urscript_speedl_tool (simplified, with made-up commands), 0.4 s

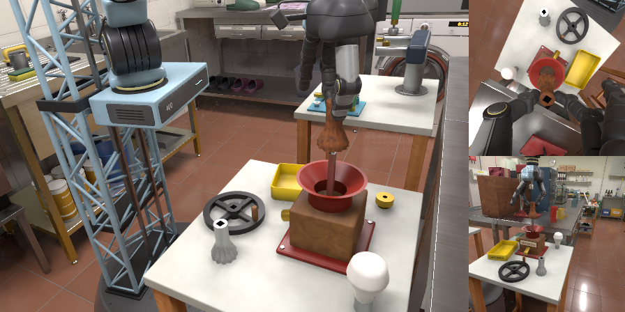R 147 223 543, 0 100 -1, -2 1 100, 21, tips 0 -23 176, 30 105 171, 0 21 178, -30 105 172. Camera 1357, -4 50 87, 100 8 0

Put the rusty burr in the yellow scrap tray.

speedl(in_tool([0.001, 0.144, -0.060, 0.00, 0.00, 0.00]), a=5)
rq_move(245)
set_thumb([0.000, 0.000, 0.000])
set_index([0.000, -0.007, 0.004])
set_middle([0.000, 0.000, 0.000])
set_ring([0.000, -0.012, 0.007])
